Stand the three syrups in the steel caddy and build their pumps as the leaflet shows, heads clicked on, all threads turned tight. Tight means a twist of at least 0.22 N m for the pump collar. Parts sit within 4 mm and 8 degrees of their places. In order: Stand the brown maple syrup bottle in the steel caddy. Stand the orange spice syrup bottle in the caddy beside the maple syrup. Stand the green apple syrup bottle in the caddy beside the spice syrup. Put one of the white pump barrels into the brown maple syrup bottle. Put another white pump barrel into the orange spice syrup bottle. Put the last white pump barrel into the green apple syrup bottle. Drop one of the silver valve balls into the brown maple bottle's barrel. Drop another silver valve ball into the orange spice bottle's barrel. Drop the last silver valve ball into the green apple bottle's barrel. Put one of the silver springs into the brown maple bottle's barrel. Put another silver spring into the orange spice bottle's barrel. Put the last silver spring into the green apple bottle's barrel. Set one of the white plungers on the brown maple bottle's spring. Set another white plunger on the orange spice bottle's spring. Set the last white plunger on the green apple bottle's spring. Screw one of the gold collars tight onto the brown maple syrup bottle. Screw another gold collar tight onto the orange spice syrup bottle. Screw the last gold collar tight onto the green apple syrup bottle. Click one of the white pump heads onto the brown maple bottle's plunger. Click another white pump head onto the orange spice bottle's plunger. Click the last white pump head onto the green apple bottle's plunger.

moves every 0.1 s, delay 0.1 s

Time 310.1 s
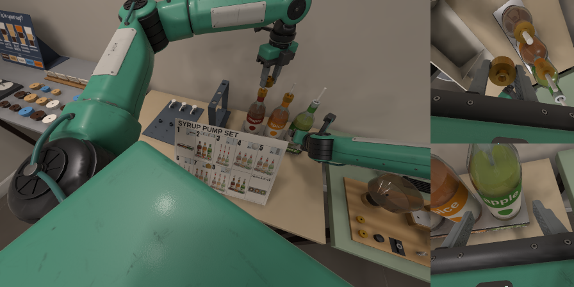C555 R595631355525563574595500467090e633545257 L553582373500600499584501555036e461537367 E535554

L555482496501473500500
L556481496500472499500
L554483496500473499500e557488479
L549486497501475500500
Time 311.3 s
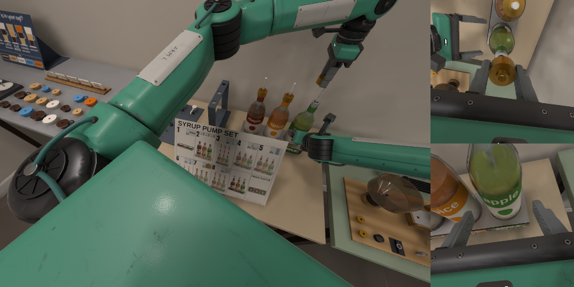C555 R595632355525563574595500467090e633545257 L593581371500600500530500596036e502535353 E535554

L499499499
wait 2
L498499499
R498499500 L497499499
hold
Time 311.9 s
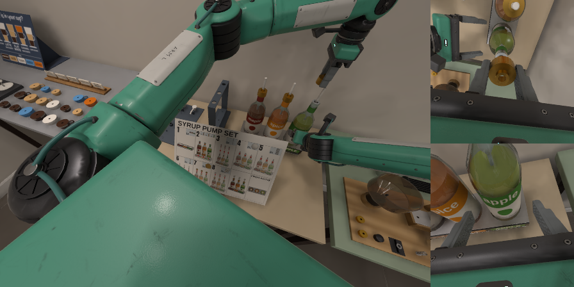C555 R595632355525563574595500467090e633545257 L592581371500600500530500595036e501535353 E535554

hold
hold
R501499505 L503501499
R503499511 L507503498
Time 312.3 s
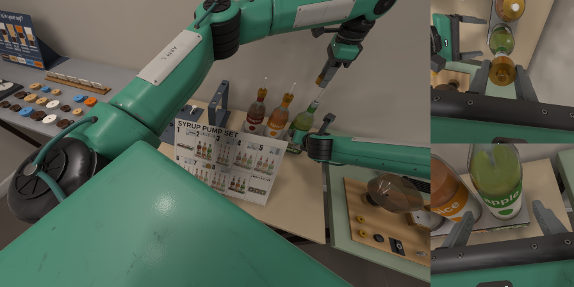C555 R595632356525563574595500467090e633545258 L593581371500600500530500595036e502535353 E535554

R505499516 L509503498
R505499518 L510503498
R505499517 L510503498
R504499515e492498509 L508503498
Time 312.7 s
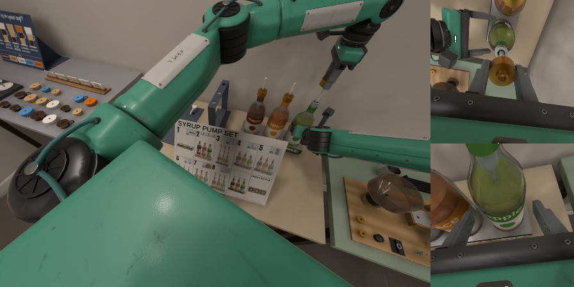C555 R597632364525563574595500467090e630546260 L598583371500600500530500596036e507537350 E535554

R504499514e492498509 L504502499
R504498514e493503509 L500503500
R503499513 L498506499
R503500510 L498510498
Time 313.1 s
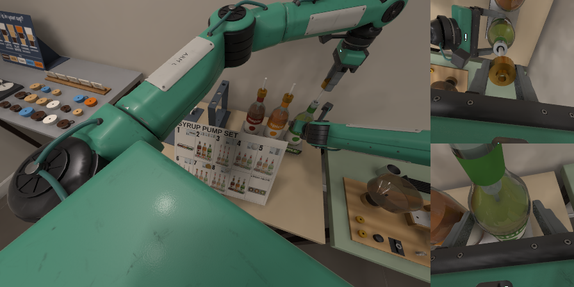C555 R599632370525563574595500467090e627546264 L599586371500600500530500595036e509538349 E535554

R502499505 L499511499
L499511499
L499511499
R499499499 L498511499
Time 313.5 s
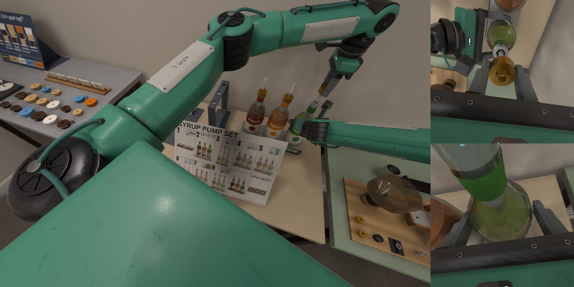C555 R600632372525563574595500467090e627546264 L599591371500600500530500595036e508541350 E535554

L497513498
L497515498e501506500
L497513498
L498509497
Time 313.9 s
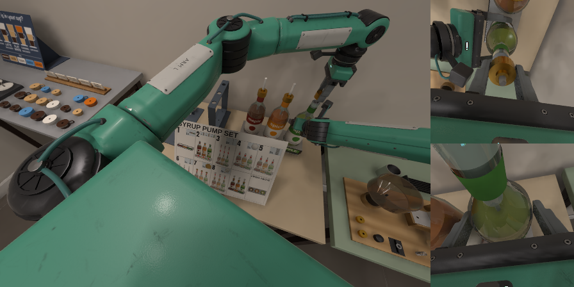C556 R600632372525563574595500467090e627546264 L598597370500600500530500595036e507543351 E535554

L498505498
hold
hold
hold
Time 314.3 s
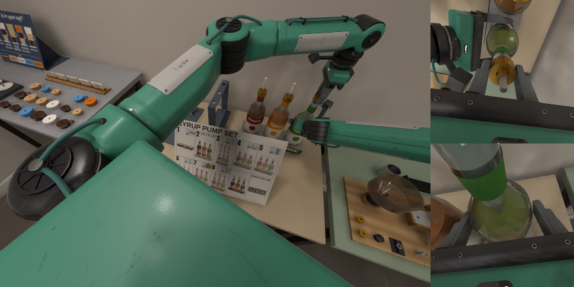C555 R600631372525563574595500467090e627546264 L598598370500600500530500595036e507543351 E535554

L500500498
hold
L499500499
L499500499
L499502499
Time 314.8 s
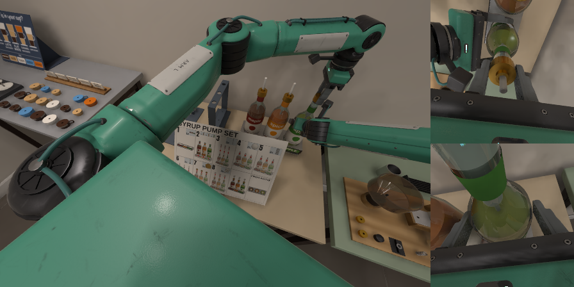C555 R600631372525563574595500467090e627546264 L598599370500600500530500595036e507544351 E535554

L499504499
L499505499
L499504499
hold
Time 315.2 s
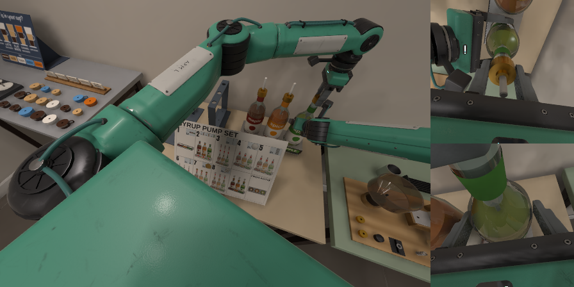C555 R600631372525563574595500467090e627546264 L599600370500600500530500595036e507545351 E535554

L499504499
hold
hold
hold
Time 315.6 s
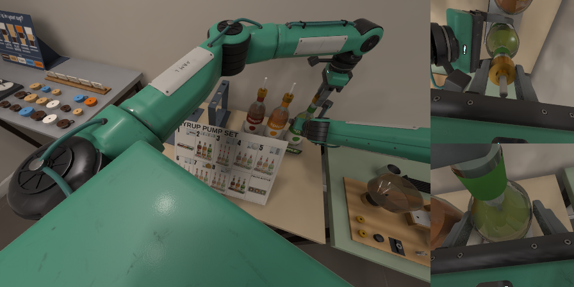C555 R600631372525563574595500467090e627546265 L599600370500600500530500595036e508545351 E535554

L499501499
L499498499
L498495499
L498492499
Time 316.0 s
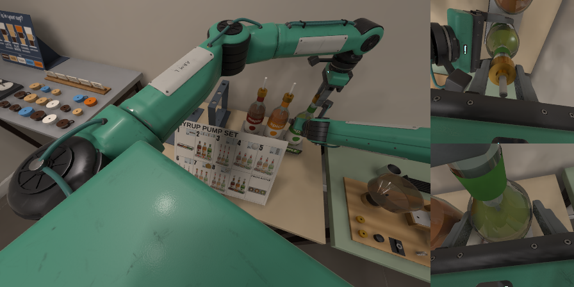C556 R600632372525563574595500467090e627546264 L598600370500600500530500595036e507544351 E535554

hold
L499497499
hold
hold
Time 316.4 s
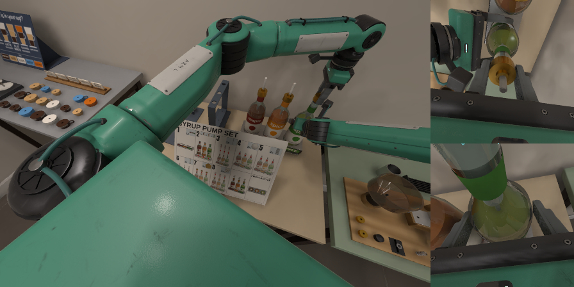C555 R600631372525563574595500467090e627546264 L598598370500600500530500595036e507544351 E535554

L499501499
L499503499
L499504499
L499504499
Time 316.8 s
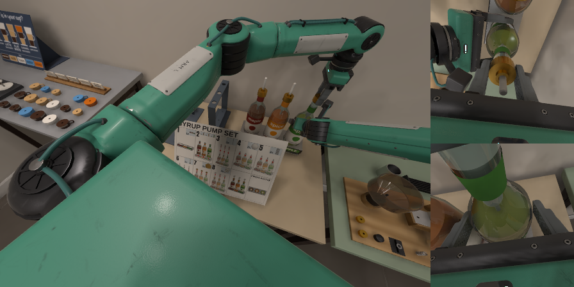C555 R600631372525563574595500467090e627546264 L599600370500600500530500595036e507545351 E535554

L498504499
L498505499
hold
hold
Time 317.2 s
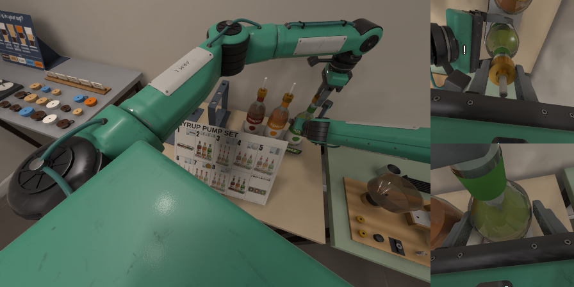C555 R600631372525563574595500467090e627546265 L599600370500600500530500595036e507545352 E535554

L499502499
L499498499
L498495499
L498492499
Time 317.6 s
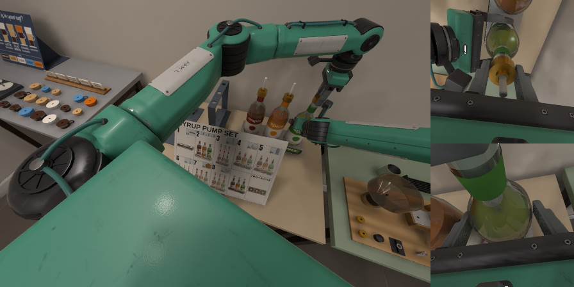C556 R600632372525563574595500467090e627546264 L598600370500600500530500595036e507545351 E535554

hold
L499497499
hold
hold
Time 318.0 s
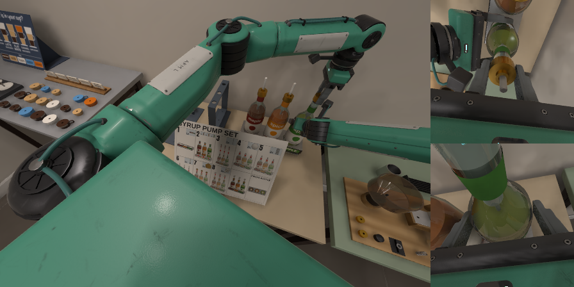C555 R600631372525563574595500467090e627546264 L598598370500600500530500595036e507544351 E535554

hold
L498500499
L498501499
L499502499
L499503499
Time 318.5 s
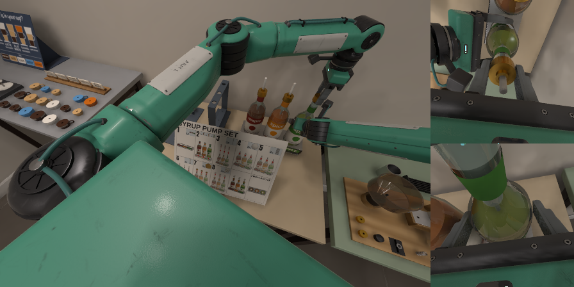C555 R600631372525563574595500467090e627546264 L598599370500600500530500595036e507545351 E535554

L499504499
L499504499
L499504499
L499503499
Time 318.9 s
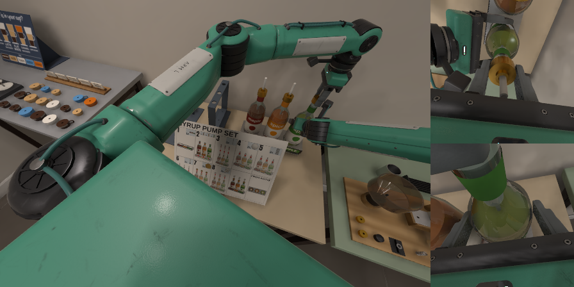C555 R600631372525563574595500467090e627546264 L598601370500600500530500595036e507546352 E535554

hold
hold
hold
R499499499500500500460
R499499499500500500460
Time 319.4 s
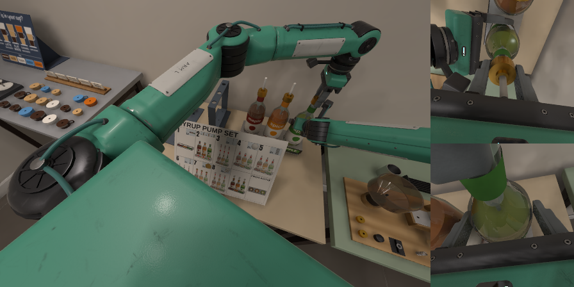C555 R600631372525563574595500467090e627546264 L598602370500600500530500595036e507546352 E535554

R499499499500500500460
R499499499500500500490
R499499499500500500490 L499500499
R499499499500500500490 L499502499
L499502499500513500500e503500497
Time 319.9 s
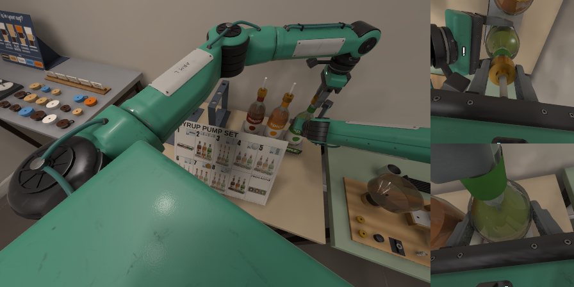C555 R600631372525563574595500467082e627546264 L598602370500600500530500595036e507546352 E535554

L499501499500535500500
L499500500501550499500
L499500500501555499500
L499500500500556499500e502504499
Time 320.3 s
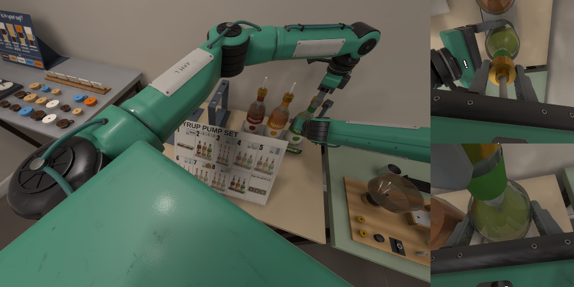C555 R600631372525563574595500467082e627546264 L598602370500600500575500566037e507547352 E535554

L499500500501557499500
L500500500501556499500
L500500500500555499500e503502497
L500500500500555498500
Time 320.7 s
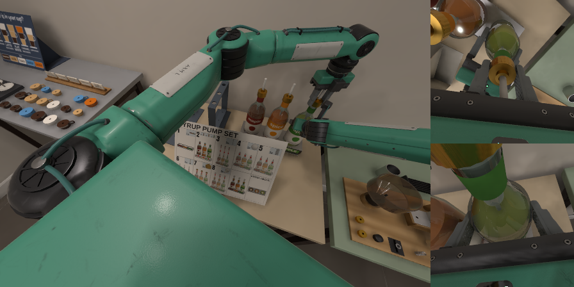C555 R600632372525563574595500467082e627546264 L598603370499600500599501486036e507548351 E535554

L500500500501556498500
L500500500500556498500e501504500
R499499499 L500500500500555499500
L500500499500555499500
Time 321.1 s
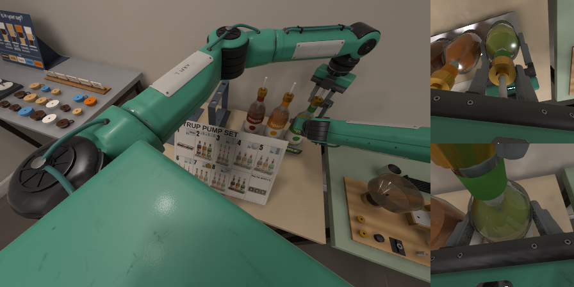C555 R600632372525563573595500467082e627546264 L598603370499600500555501417037e507548352 E535554

L500500499500555498500e501502499
L499500499500555498500
L500500499500556499500
L500500500500555499500
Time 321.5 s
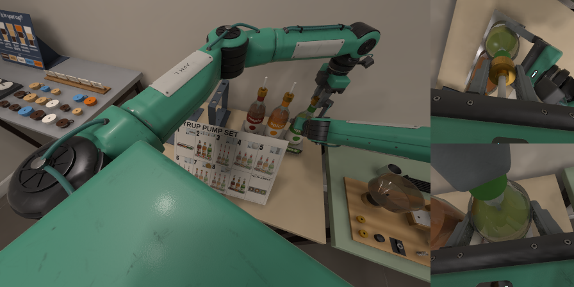C555 R600631372525563574595500467082e627545264 L598602370500600500475500403037e507548352 E535554

L500500499500556499500e503502498
L499500499500556499500
L500500499500556499500
L500500499500556499500e502501498
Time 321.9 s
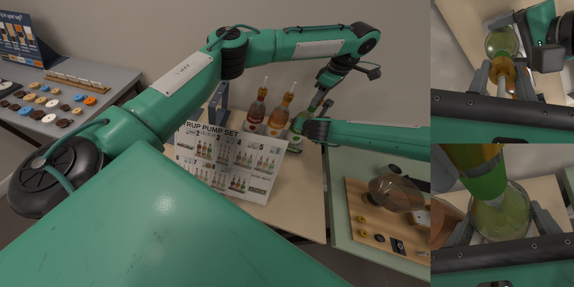C555 R600630372525563574595500467082e627545264 L598602370499600500411499455036e507549352 E535554

L500500499500556499500
L500500499500555499500
L500500499500555499500
L499500499500556498500e500501500
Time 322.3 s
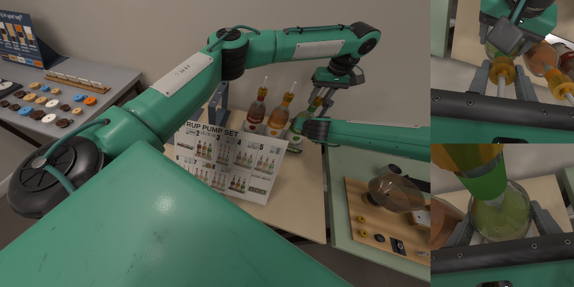C555 R600630372525563574595500467082e627545264 L598602370499600500407499536036e508549352 E535554

L499500499500556498500
L500500499500544499500
L500500499500521499500
hold
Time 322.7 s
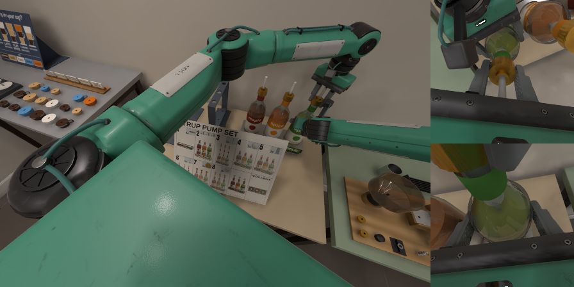C555 R600630372525563574595500467082e627545264 L598602370499600500452499588036e507549352 E535554

hold
L499499499500500499510
L499499499500500499509
hold
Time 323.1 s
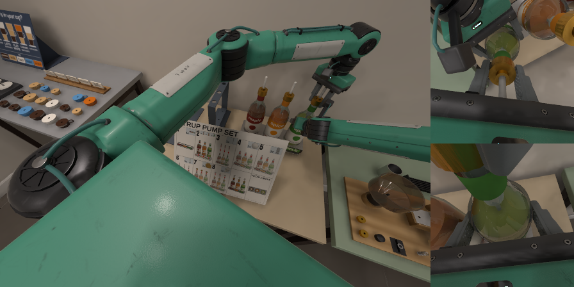C555 R600630372525563574595500467082e627545264 L598602370499600500454499589047e507549352 E535554

L499499499
L499499499500496499500
L499499499499476500500
L499499499499455500500
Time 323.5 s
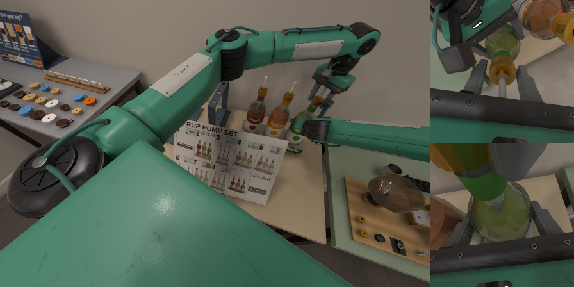C555 R600630372525563574595500467082e627545264 L598602370500600500447500585045e507550352 E535554

L499499499500445500500e504499498
L498499500500443500500
L499498499500443500500
L499499499499443501500e505499496
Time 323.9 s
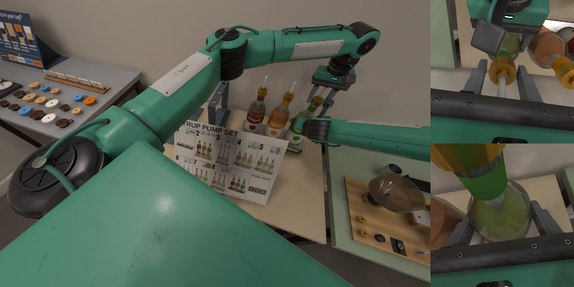C555 R600630372525563573595500467082e627545264 L598602370500600500402500519045e507549352 E535554

L499499499499443501500
L499499499500443500500
L499499499500444500500
L498499499499443500500e504498498
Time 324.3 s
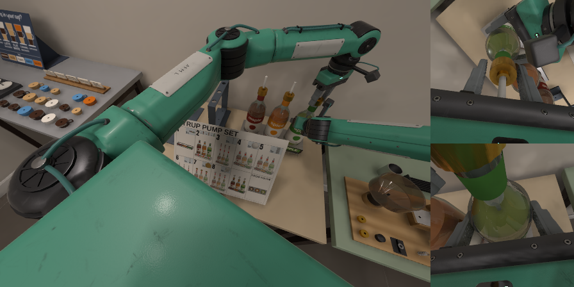C555 R600630372525563573595500467082e627545264 L598602370500600500422500437045e507549352 E535554

L499499498499443500500
L499498499500443500500
L499498499499444500500
L499499499499442500500e503501498
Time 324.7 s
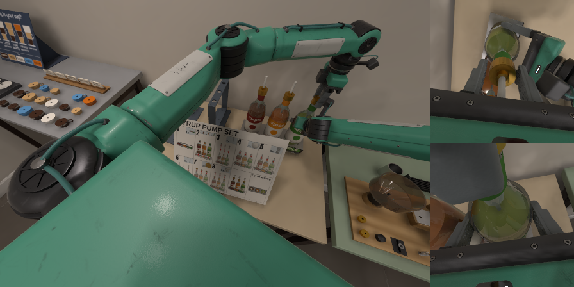C555 R600630372525563573595500467082e627544264 L598601370500600500497500400045e507548352 E535554

L499499499499443501500
L499499499499443501500e504497496
L499499499500443500500
L499498500500443500500
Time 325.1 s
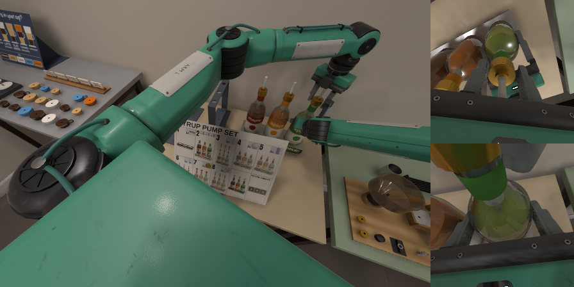C555 R600630372525563573595500467082e627545264 L598602370500600500575500433045e507546352 E535554

L498499499499443500500
L498500499499443500500e503500499
L499499499500443500500
L499498499500447500500
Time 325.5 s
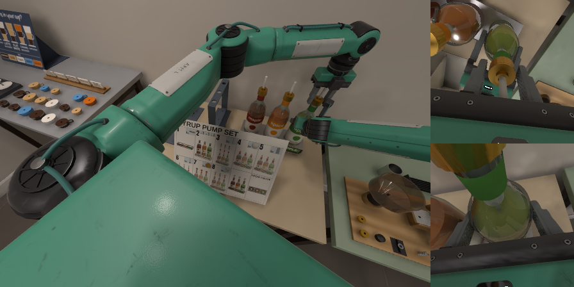C556 R600631372525563574595500467082e627545264 L598603370500600500599500515045e507547352 E535554

L499499499500468500500
L499499499500489500500
hold
L499499499500500500500
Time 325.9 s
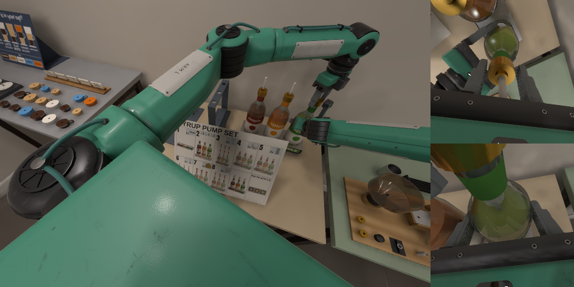C555 R600631372525563574595500467082e627545264 L598603370500600500586500552045e507547352 E535554

L499499499500500500460
L499499499500500500460
L499499499500500500460
hold
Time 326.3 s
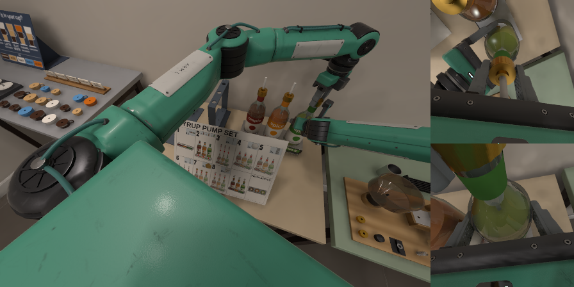C555 R600631372525563574595500467082e627545264 L598603370500600500586500552037e507547352 E535554

L499499499500504500500
L499499499500524500500e502500497
L499500500501546500500
L499500500501556499500
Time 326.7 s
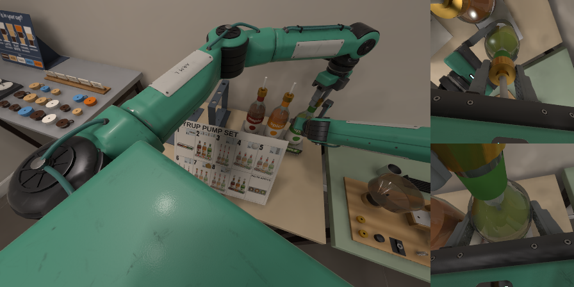C555 R600631372525563574595500467082e627545264 L598602370500600500596500529036e507547352 E535554

L499500500501557499500e503503499
L499500500501557499500
L500500500501557499500
L500500500501557499500e503503498
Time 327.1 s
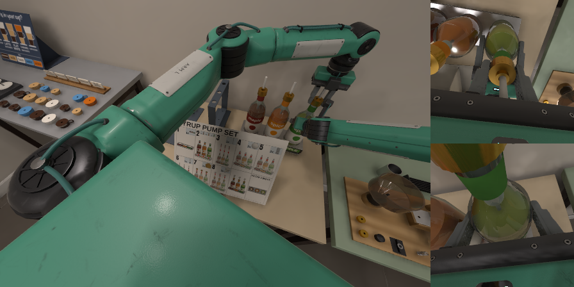C555 R600631372525563574595500467082e627545264 L598602370499600500584500445036e507548352 E535554

L500500500501557499500
L500500499501557498500
L499500499500556498500e501502500
L499500500500557499500
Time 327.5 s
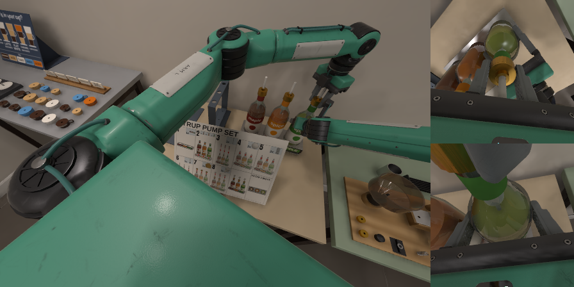C555 R600631372526563574595500467082e627545264 L598602370499600500513500401036e507548352 E535554

L500500499501557499500
L500500499501557499500e501504499
L499500500500556499500
L500500499500557499500e502503498
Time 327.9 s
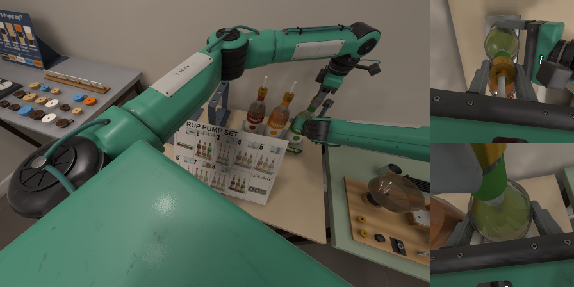C555 R600631372526563574595500467082e627545264 L598603370499600500433499426036e507549352 E535554

L500500499500558498500
L500500499500557498500e501502499
L500500499500557498500
L500500499500557498500
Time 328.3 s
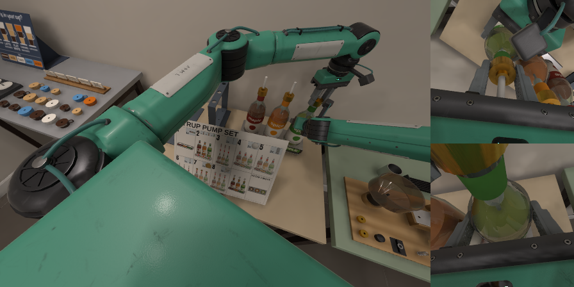C555 R600630372526563574595500467082e627545264 L598602370499600500400499503036e508548352 E535554

L500500500500557498500e500504500
L500500499500557498500
L499500499500554498500
L499500499500532498500
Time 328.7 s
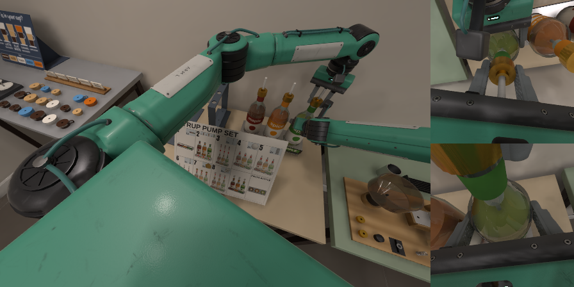C555 R600631372525563574595500467082e627546264 L598604370499600500437499578036e507551352 E535554

hold
L500500499499502499500
hold
L499500499
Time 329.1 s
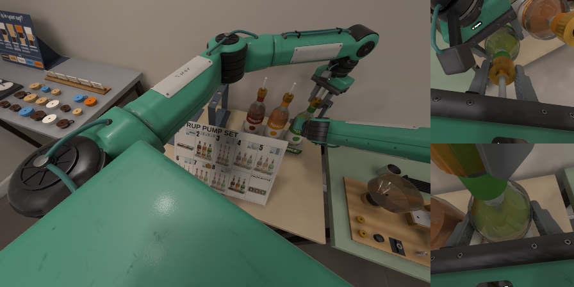C555 R600631372525563574595500467082e627546264 L598604370499600500454499589036e507551352 E535554

L499500499500500499510
L499500499500500499509
L499499499499499499500e503498498
hold
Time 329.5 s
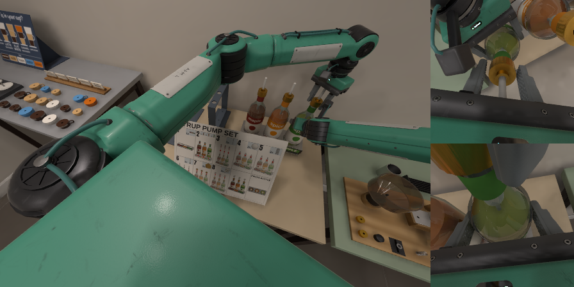C555 R600631372525563574595500467082e627546264 L598604370500600500454500589045e507550352 E535554

L499498499500496500500
L499498499500476500500
L499499499500455500500
L498499499499445500500e503501499
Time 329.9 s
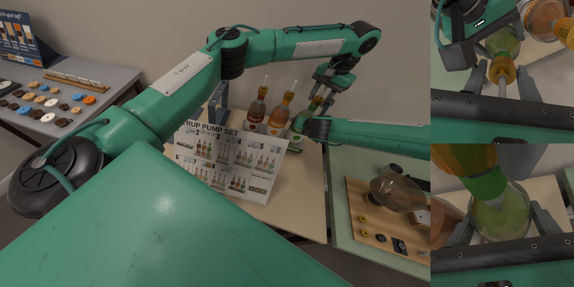C555 R600629372525563574595500467082e627544264 L598601370500600500433500574045e507549352 E535554

L499499499499442500500
L499499499500443500500
L499500499500443501500e504501497
L498499500499443500500
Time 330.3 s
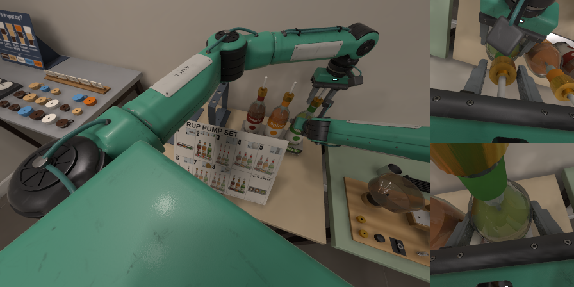C555 R600631372525563574595500467082e627545264 L598603370500600500400500497045e507550352 E535554

L499499499500443500500e503497497
L498499499500443501500
L499497499499443500500
L500498499499444500500
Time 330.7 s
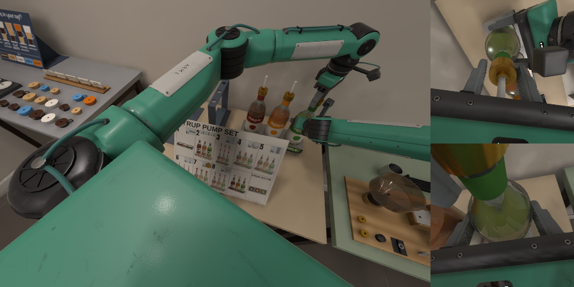C555 R600630372525563573595500467082e627544264 L598602370500600500437500422045e507548352 E535554

L499500499499443500500e504501498
L499499499500443500500
L498499499500443501500e503497497
L499500499499443500500
